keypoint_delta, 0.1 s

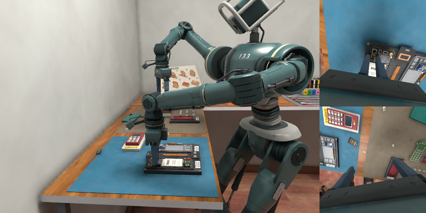R 7 219 1225, -1 100 -1, -31 0 95, 110. L -29 384 799, -1 100 0, 12 0 99, 17. Base. Camera 429, -1 23 97, 100 4 0

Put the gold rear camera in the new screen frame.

L500502500500500500500500500 B500500500
